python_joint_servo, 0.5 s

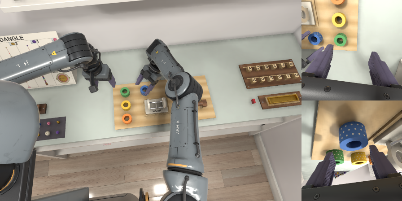R joints 87 17 -130 41 -60 67 -3, 565 -194 880, -36 53 -77, -82 -57 0, 66. L joints 111 3 -110 78 -71 25 156, 522 -31 1049, 0 -8 -100, 19 98 -8, 68. Torso joints 506. Base. Camera 139 -192 1752, 37 -4 -93, -12 -99 -1
right.servo_j([1.514, 0.299, -2.275, 0.719, -1.039, 1.176, -0.045])
right.gripper.move(0.066)
left.servo_j([1.934, 0.048, -1.922, 1.364, -1.233, 0.439, 2.726])
left.gripper.move(0.068)
torso.move(0.506)
base.move(0.000, 0.000, 0.000)

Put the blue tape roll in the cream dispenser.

right.servo_j([1.553, 0.435, -2.164, 0.777, -1.114, 1.103, -0.003])
left.servo_j([1.796, 0.272, -1.968, 1.603, -0.842, 0.280, 2.130])
left.gripper.move(0.066)
